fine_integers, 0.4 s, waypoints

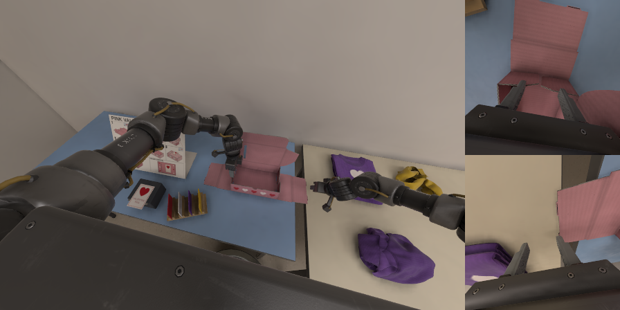R 557 -326 52, 45 1 -89, -3 100 -1, 54. L 555 112 80, 1 -4 -100, 100 -3 1, 65. Base. Camera 117 15 775, 60 14 -79, 23 -97 0
55724,-32620,5172,-444,26782,-30,5414,55476,11187,8013,22284,21631,-320,6480,0,0,0

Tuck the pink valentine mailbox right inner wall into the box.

56146,-32993,1097,-41,27249,-21,5414,55768,11327,6770,22182,21688,-413,6371,-1,1,1
